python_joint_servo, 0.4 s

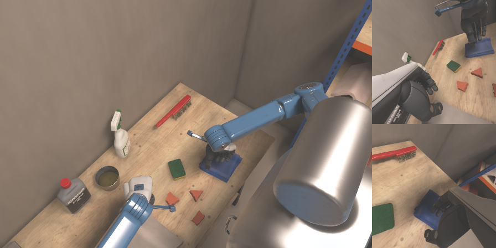R joints 28 54 -62 130 38 -107 147, 453 -264 125, -4 31 -95, 14 -94 -31, 53, tips 21 30 177, 30 104 178, 6 104 178, -18 105 173, -39 108 156. L joints 58 50 -89 129 34 -56 44, 532 73 195, 0 0 -100, -71 70 0, 37, tips 21 -37 177, 30 -96 179, 6 -95 178, -18 -96 172, -39 -99 155. Torso joints 674. Camera 123 358 1401, 35 -46 -82, -79 -62 1
right.servo_j([0.488, 0.941, -1.089, 2.275, 0.656, -1.862, 2.570])
right.gripper.move(0.053)
right.move_thumb(0.021, 0.030, 0.177)
right.move_index(0.030, 0.104, 0.178)
right.move_middle(0.006, 0.104, 0.178)
right.move_ring(-0.018, 0.105, 0.173)
right.move_little(-0.039, 0.108, 0.156)
left.servo_j([1.021, 0.879, -1.561, 2.249, 0.590, -0.971, 0.776])
left.gripper.move(0.037)
left.move_thumb(0.021, -0.037, 0.177)
left.move_index(0.030, -0.096, 0.179)
left.move_middle(0.006, -0.095, 0.178)
left.move_ring(-0.018, -0.096, 0.172)
left.move_little(-0.039, -0.099, 0.155)
torso.move(0.674)

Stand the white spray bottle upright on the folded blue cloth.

right.servo_j([0.568, 0.884, -1.237, 2.218, 0.454, -1.892, 2.399])
right.gripper.move(0.086)
right.move_thumb(0.021, 0.012, 0.177)
right.move_index(0.030, 0.121, 0.178)
right.move_middle(0.005, 0.121, 0.178)
right.move_ring(-0.018, 0.122, 0.173)
right.move_little(-0.039, 0.124, 0.155)
left.servo_j([1.022, 0.879, -1.561, 2.249, 0.591, -0.971, 0.777])
